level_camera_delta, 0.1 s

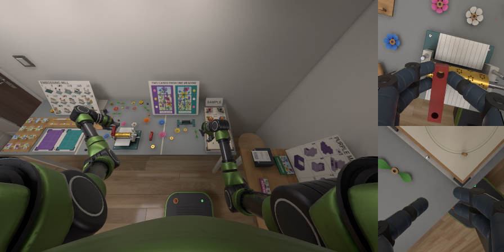R 121 805 420, 0 100 0, 71 -1 -70, 32, tips 0 -25 145, 12 24 147, -12 24 146. L -537 767 477, -7 98 20, 99 4 15, 13, tips 0 14 144, 12 -15 147, -12 -16 146. Base. Head 0 57. Camera 938, 0 84 54, 100 0 0

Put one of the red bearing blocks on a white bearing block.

R500500500t500499500i500501500m500500500 L467510507501512502488t500486494i500513495m500511496 B500500500
